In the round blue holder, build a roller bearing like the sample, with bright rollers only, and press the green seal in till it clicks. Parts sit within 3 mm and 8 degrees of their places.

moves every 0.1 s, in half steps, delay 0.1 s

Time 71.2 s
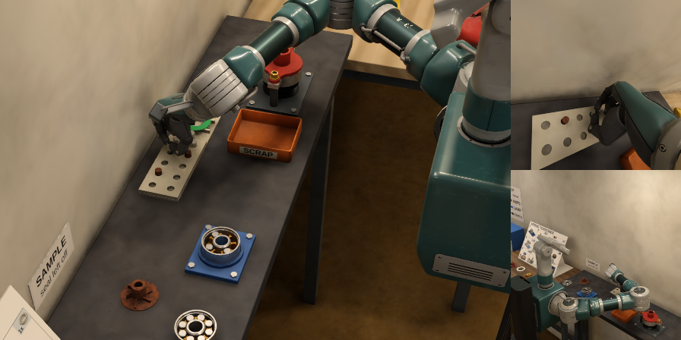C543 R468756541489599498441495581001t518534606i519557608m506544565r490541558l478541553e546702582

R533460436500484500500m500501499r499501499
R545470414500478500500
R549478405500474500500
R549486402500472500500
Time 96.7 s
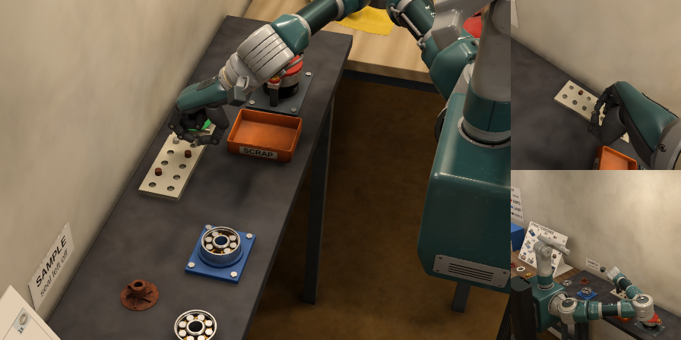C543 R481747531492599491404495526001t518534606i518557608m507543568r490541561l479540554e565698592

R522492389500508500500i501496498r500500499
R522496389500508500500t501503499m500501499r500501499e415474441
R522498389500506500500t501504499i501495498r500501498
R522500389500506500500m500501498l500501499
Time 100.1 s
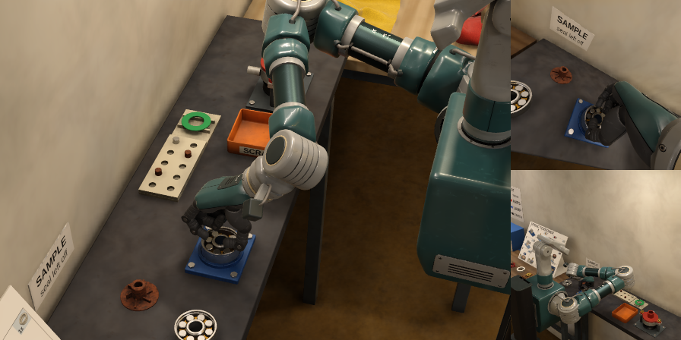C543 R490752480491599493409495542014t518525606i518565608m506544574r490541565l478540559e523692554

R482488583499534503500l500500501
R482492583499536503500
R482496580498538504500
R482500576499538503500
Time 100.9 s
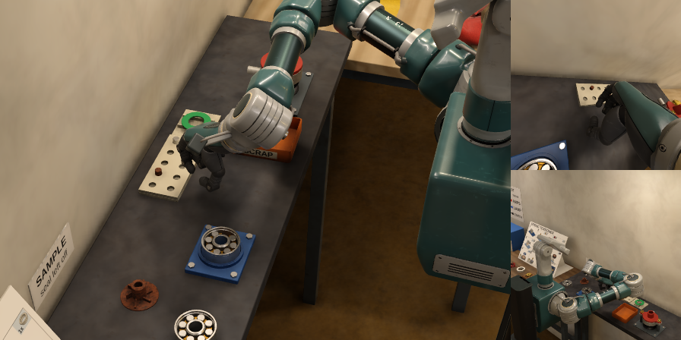C543 R482749514484599496442494581010t518529606i518565607m506544574r490540566l478539560e535691570

R482504576499536503500
R481506578499538503500
R481510581499538503500
R481512581499534503500
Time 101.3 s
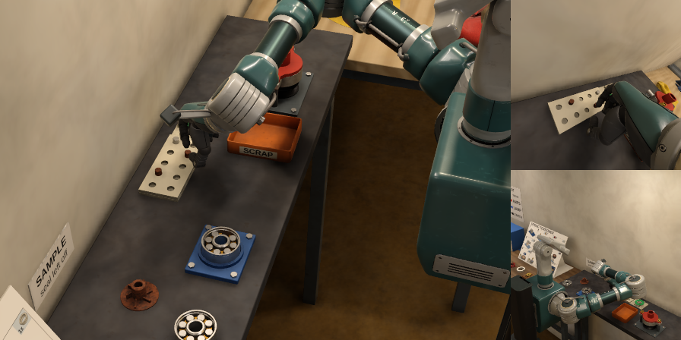C543 R478750531482598500466494594010t518529606i518565607m506544574r490540566l478539560e539691575

R482512576499530503500
R485510559499524503500
R490508540500516500500
R496504519500508500500
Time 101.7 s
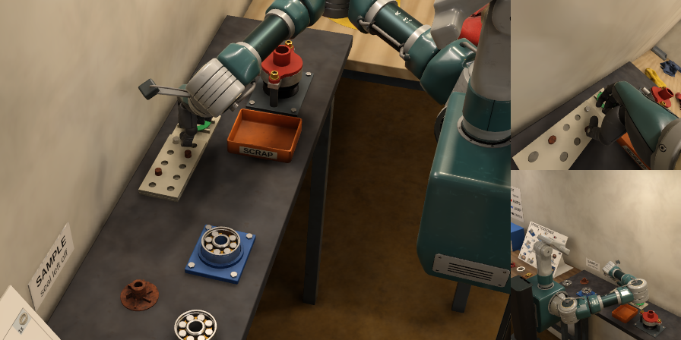C543 R474753547481598503488495599010t518529606i518565607m506544574r490540566l478539560e543694578

hold
hold
hold
R495504496
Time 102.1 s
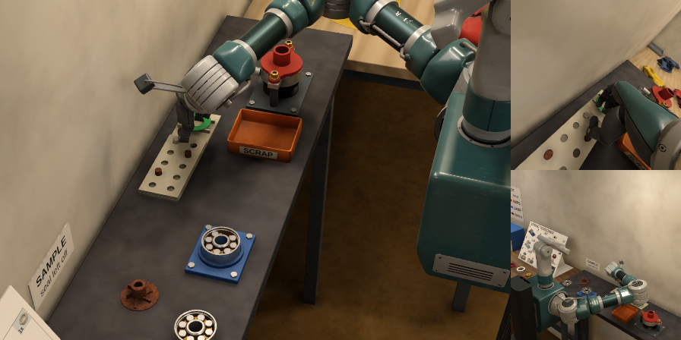C543 R473753550481598503492495600010t518529606i518565607m506544574r490540566l478539560e543694579

R491510496
R491514496
R492512495
R494512494
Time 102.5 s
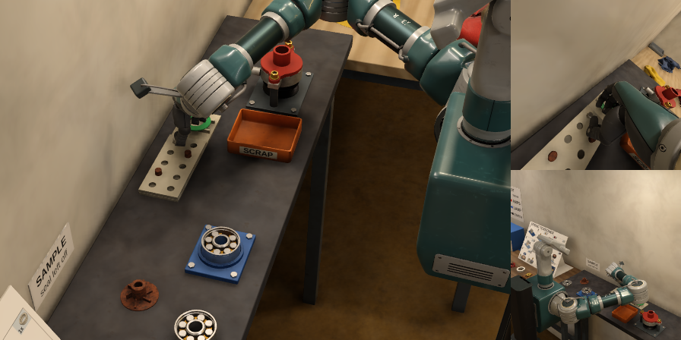C543 R471755550481598503492495600010t518529606i518565607m506544574r490540566l478539560e542695578

R495514496
R498518497
R501520497
R502514499
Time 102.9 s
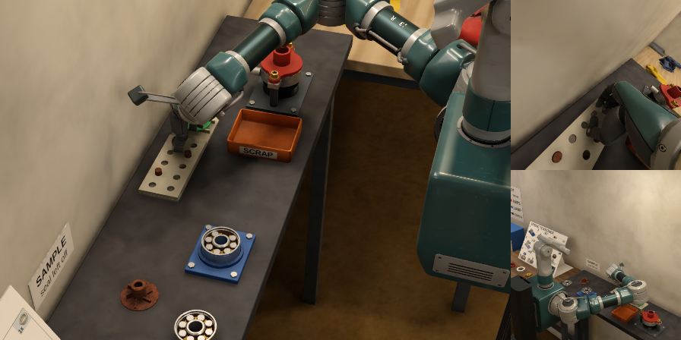C543 R470759549481598503491495600010t518529606i518565607m506544574r490540566l478539560e541697577

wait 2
Rt500502500i500498500
Rt500504500i500495500
hold
Rt500503500i500495500
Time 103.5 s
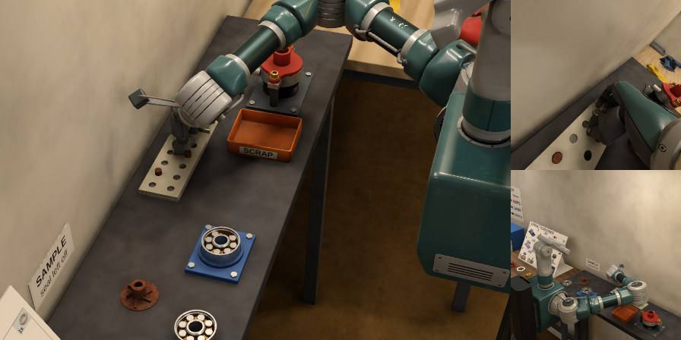C543 R470761549481598503491495600008t518531606i518563608m506544574r490540566l478539560e541698577

Rt500502500i501495500
Rt500502500i501495500
Rt500502500i500498500
Rt500500499i500499499l501500499
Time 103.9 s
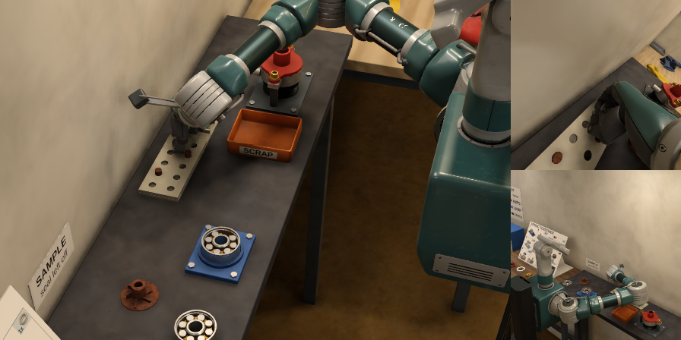C543 R470761549481598503491495600002t518534607i519558608m506544574r490540566l478539560e541698577

Rt500502498i500497498m500500497r500500497l501500497
hold
Rt501504498i501496498m500500497r500500497
Rm500500497r500500497l500500498
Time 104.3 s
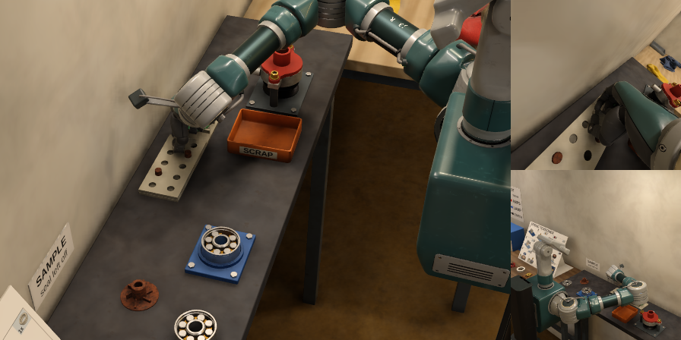C543 R470761550481598503491495600002t517534606i518557607m506544572r490540564l479539558e541698577

Rm500500497l500500498
Rt500503499m500500497r500500497l500500498
Rm500500497r500500497l500501498
R501498497
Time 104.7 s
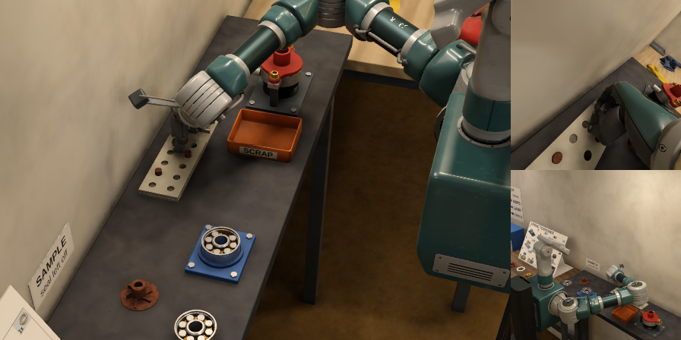C543 R470761549481598503491495600001t518534606i519557607m506544569r490540561l479540555e541698577

R501490497m500500497r500501498l500501498
R502478496
R505464492500496500500
R506454484500490500500m500501499r500502499
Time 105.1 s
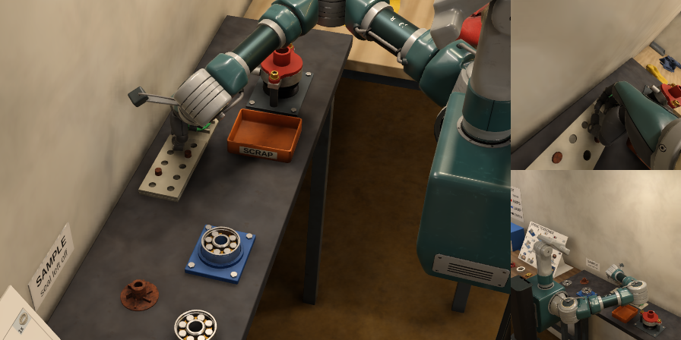C543 R470760549481598503491495600001t518534606i519557607m506544566r490541558l478541553e541697577

R515452460500480500500
R526458436501470502500
R530470421500464500500
R531480419500462500500
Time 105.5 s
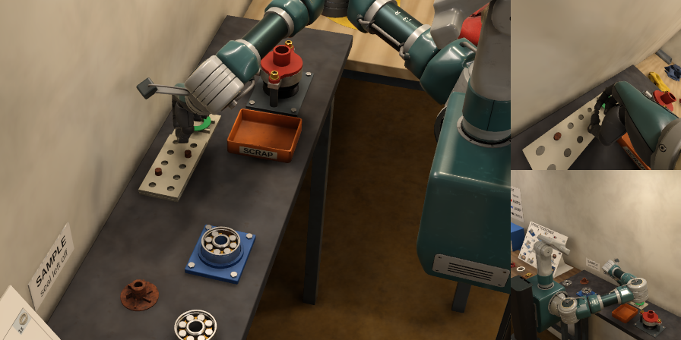C543 R473750542480598501478495597002t518534606i519557607m506545564r490543557l478541553e542692578

R532488420500462500500
R532492423500462500500
R530496424500462500500
R528498425500462500500
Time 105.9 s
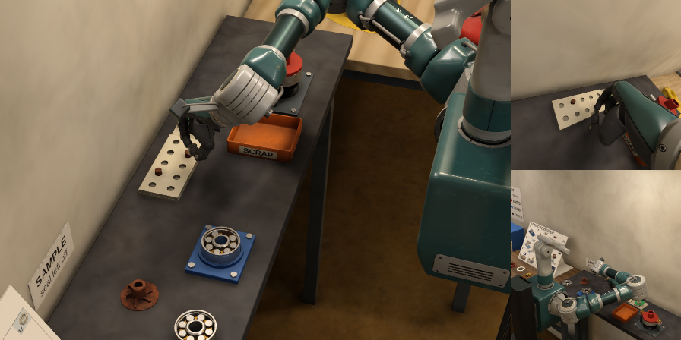C543 R479747525480598496452494588002t518534606i519557607m506545564r490543557l478541553e541690576

R530500424500462500500e490490488
R530502424499460498500
R530504421499460498500
R531506419500462500500
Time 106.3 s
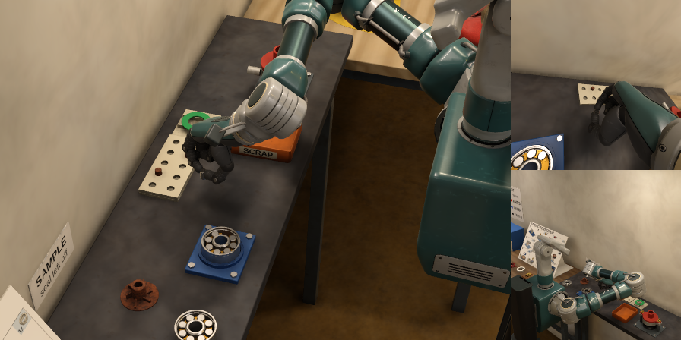C543 R485747509483598490429494571002t518534606i519557607m506545564r490543557l478541553e539688573

R532510416500464500500
R529512420500468500500
R526512436500476500500
R517510456500484500500
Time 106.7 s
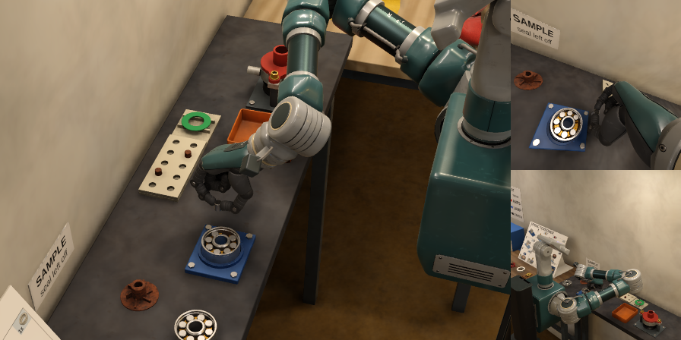C543 R492749492486598486413494550002t518534606i519557607m506545564r490543557l478541553e533688566

R509506477
R504502491497496499500
hold
R502498499500500500500
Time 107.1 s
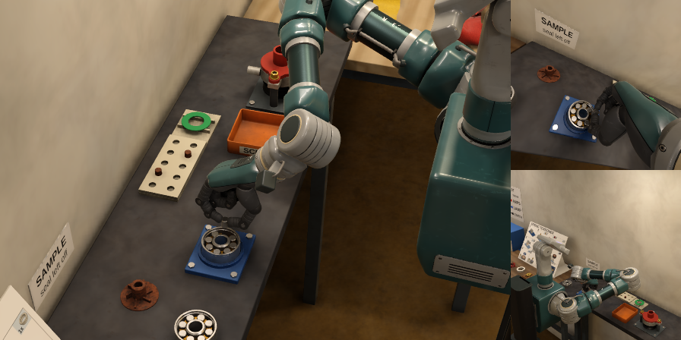C543 R494750486487598485410495543002t518534606i519557607m506545564r490543557l478541553e530689564

hold
hold
R501506497
R498512497
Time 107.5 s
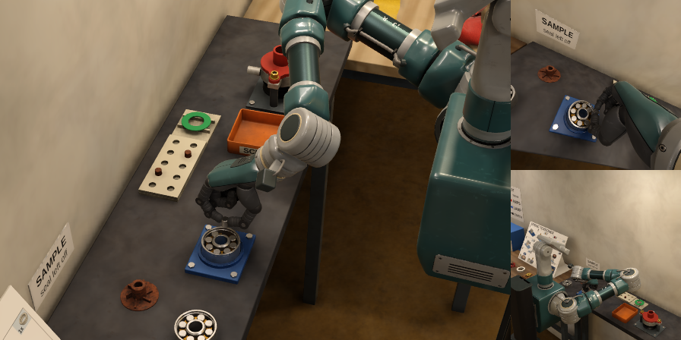C543 R494750486487598485410495543002t518534606i519557607m506545564r490543557l478541553e530689564

R498516497
R501516497
R502514499
R503514498t501502499i500497499
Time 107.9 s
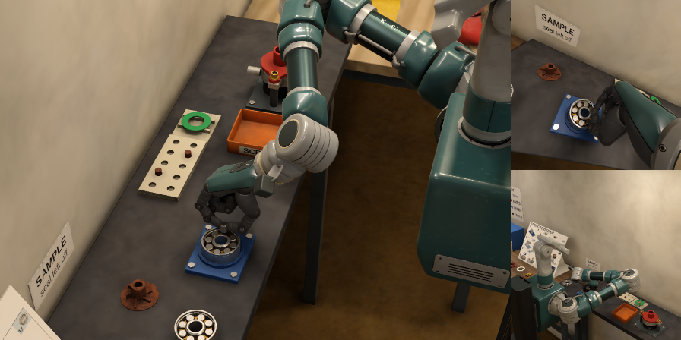C543 R494753486487598485410495543002t518534606i519557607m506545564r490543557l478541553e529691563

Rt500501500i500499500
R501504497t500499500i500501500
Rt500498500i500501500
Rt500498500i500502499
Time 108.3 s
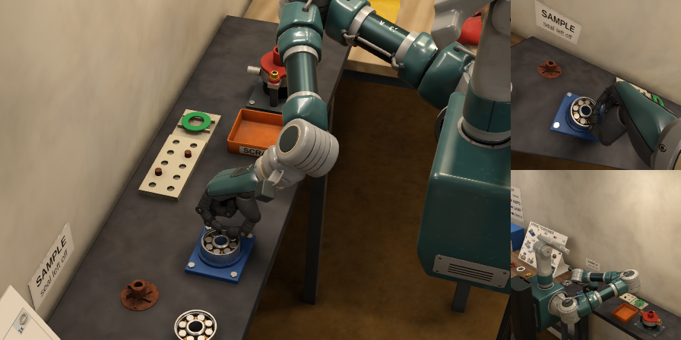C543 R494755486487598485410495543003t518534606i519558608m506545564r490543557l478541553e529692563

Rt500497500i500503500
Rt500496500i500504500
Rt500498500i499505500m500499504r500498503l500499502
Rt500499500m500500506r500498504l500499504
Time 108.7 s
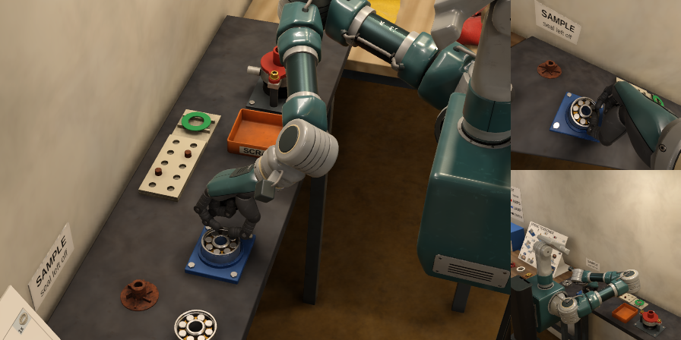C543 R494755486487598485410495543008t518530606i519561608m506545564r490543557l478541553e529692563

Rm500500506l500499503
Rm500500506
Rm500499504r500500502l501500502
Rm500499503
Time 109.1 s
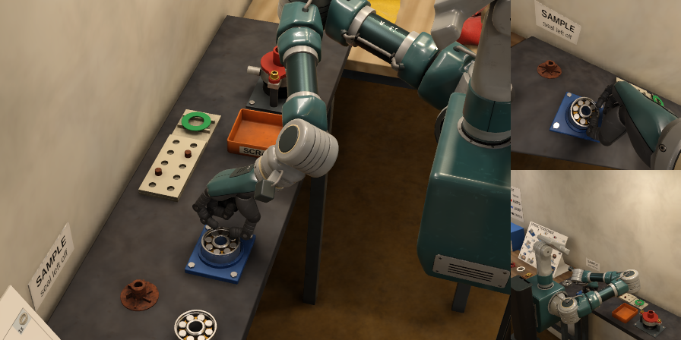C543 R494755486487598485410495543010t518529606i518565607m506545570r490541561l478540556e529692563

Rr500500502
Rr500500502l500500502
R501496497t500499500i500501500
R501488502r500500502
R501478509
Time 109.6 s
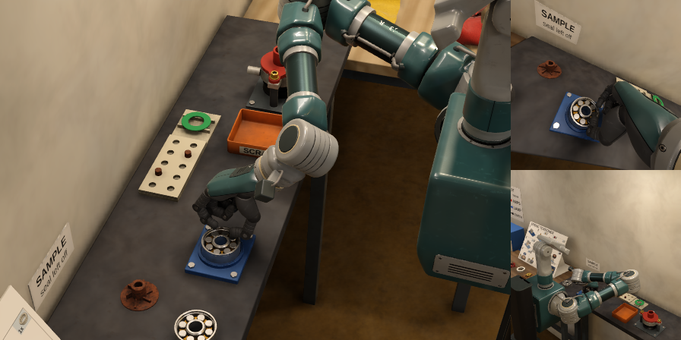C543 R494755486487598485410495543010t518529606i518565608m506543574r490541564l479539559e529692563

R498474530502500499500r500500502
R493476556503500498500
R489484580505500497500
R487490596506500494500
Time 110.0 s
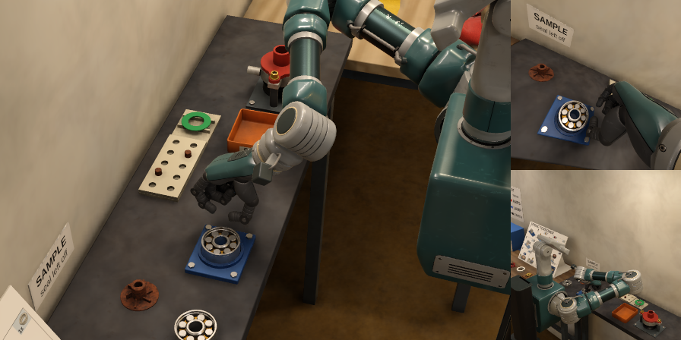C543 R493750493488598486410495543011t518529606i518566608m506543574r490541566l479539559e535689569

R486492601506500494500
R486494601507500496500e582502562
R488500600508498495500e578504552
R486502601508498495500e573512544
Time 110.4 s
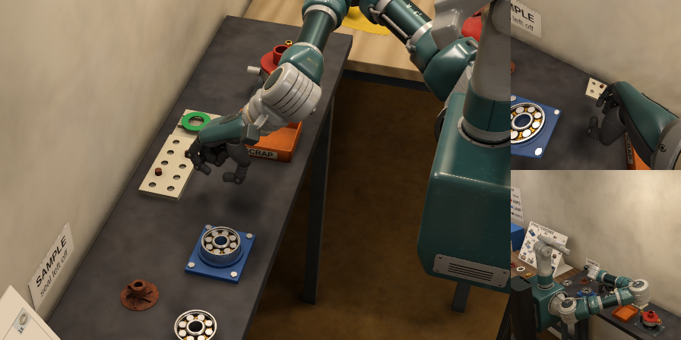C543 R490749515492599490410497543011t518529606i518566608m506543574r490541566l479539559e551690584

R486504601506500494500e569516537
R486506601506500494500e565514532
R486506601507500496500
R487510598507500496500
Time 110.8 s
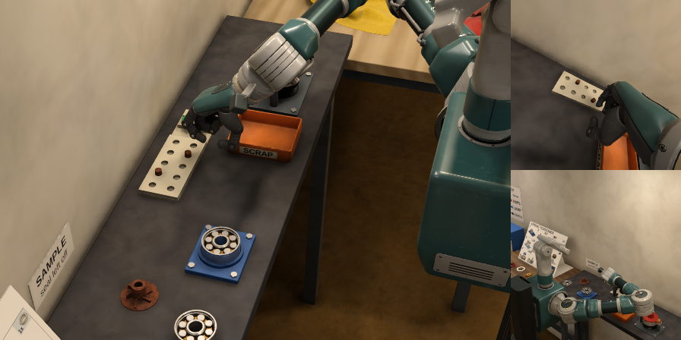C543 R487750537496600494409499542011t518529606i518566608m506543574r490541566l479540559e566692592

R488512593507500496500
R489514583505500497500
R492512562503500498500
R495508541
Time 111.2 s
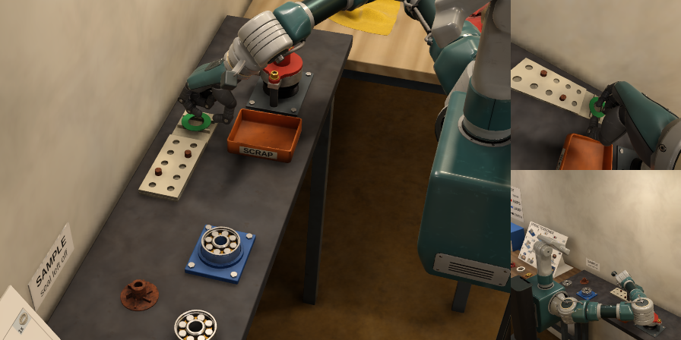C543 R485752557499600498409500542011t518529606i518566608m506543574r490541566l479540559e575696596

R497502518503500501500
R500500504
hold
hold
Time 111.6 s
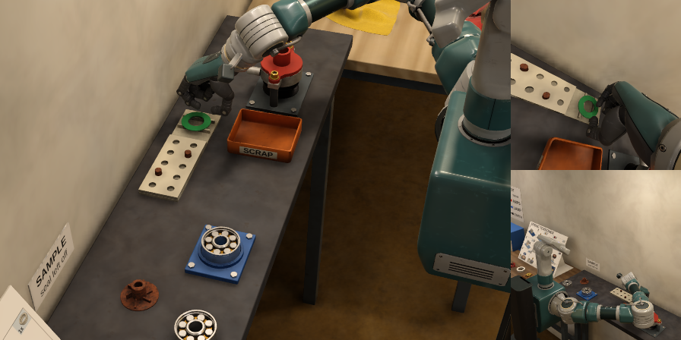C543 R484753563500600500409500541011t518529606i518566608m506543574r490541566l479540559e578697596

R500508493
R500516488
R499522487
R498522489
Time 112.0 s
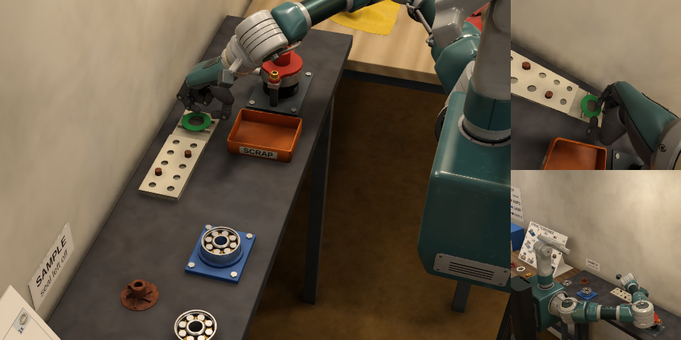C543 R484756562500600500409500542011t518529606i518566608m506543574r490541566l479540559e577697596

R500520493
R502518496
hold
R502502499
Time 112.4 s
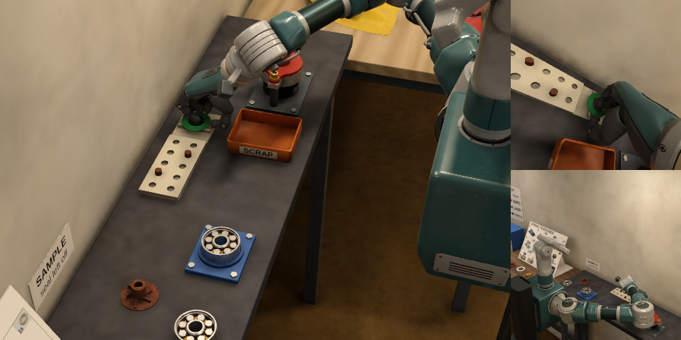C543 R483760561500600500409500541011t518529606i518566608m506543574r490541566l479540559e575699596

hold
Rt500505500i501495500
hold
Ri500495500
Ri500495500
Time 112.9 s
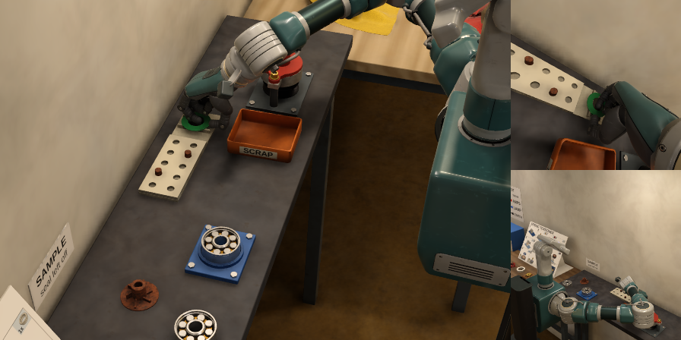C543 R483760561500600500409500542005t518532606i518562608m506543574r490541566l479540559e575699596

Ri500495500
Rt500501500i501495500
Rt500502500i501495500
Rt500500499i500499499r500500499
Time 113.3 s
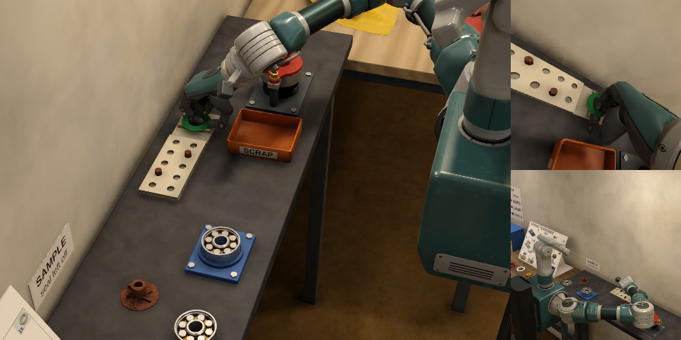C543 R483760561500600500409500542002t518533606i519557608m506543574r490541566l479540559e576699596

R501500497t500503498i500497497m500500497r500500497l500500498
hold
Rt501505498i501496498m500500497r500500497l501500497
Rt500504498m500500497r499500497
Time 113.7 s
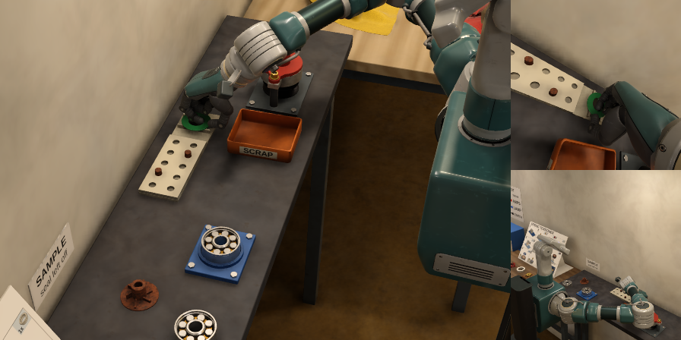C543 R483760561500600500409500542002t518534606i518558608m506543571r491541564l478540557e575699596

Rm500500497l501501498
Rm500500497r500500497l500500498
hold
R501492497m500500497r500501497l500500498
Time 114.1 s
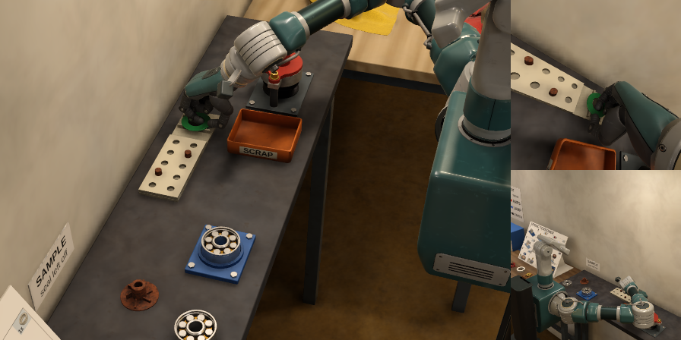C543 R483760561500600500409500542002t518534606i519558608m506544568r490540561l479540555e575699596

R501482497
R503468486e502484499
R507456467500496500500m500501499r500501499l500501499e498478497
R512454440500492500500e485476491
